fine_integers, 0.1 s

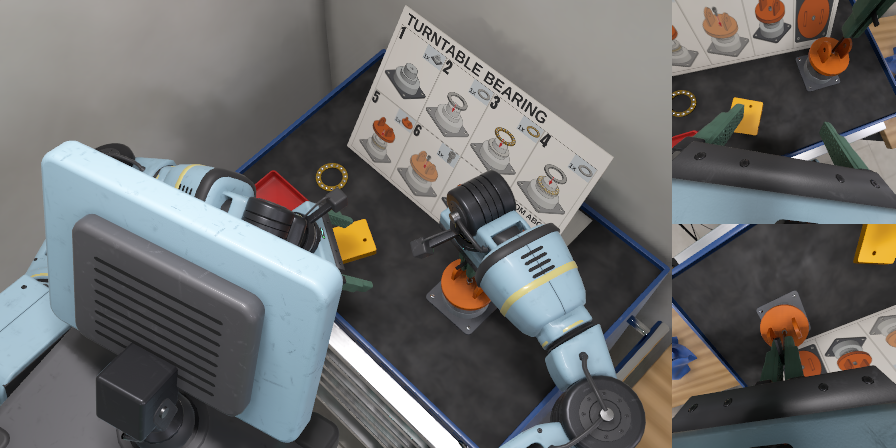R 482 -166 136, 1 -2 -100, 43 90 -1, 5. L 414 5 124, 44 -41 -80, -68 -73 0, 106. Base. Camera -36 -322 1332, 35 28 -89, 53 -85 -6
48176,-16597,13558,6915,30553,-221,462,41396,517,12353,25880,-10261,8605,10629,0,0,0

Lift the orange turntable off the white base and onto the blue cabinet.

48161,-16741,13458,-959,31401,-194,37,41424,535,12341,25882,-10255,8604,10629,0,1,0
